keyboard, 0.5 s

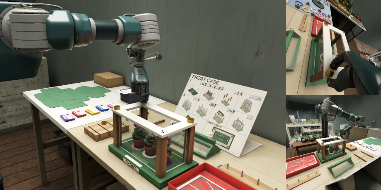R 5 351 1049, 0 100 1, 18 1 -98, 30, tips 14 24 124, 24 69 125, 6 69 125, -10 41 63, -22 39 56. Base. Camera 565, 0 30 95, 100 -1 0

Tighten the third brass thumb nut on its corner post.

> d1 w1 q61 ring 0 0 2 little 0 0 2
